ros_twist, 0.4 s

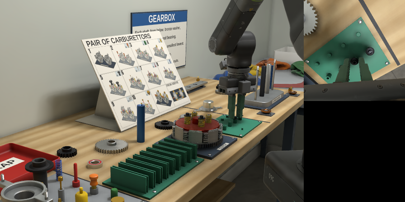R 127 -463 30, 0 0 -100, -95 -32 0, 20. Base. Camera 544 720 394, -12 -96 -26, -99 12 1

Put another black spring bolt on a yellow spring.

twist: {linear: {x: -0.001, y: 0.001, z: 0.000}, angular: {x: 0.00, y: 0.00, z: 0.00}}
gripper: {position: 0.002}
cmd_vel: {linear: {x: 0.000, y: 0.000}, angular: {z: 0.000}}
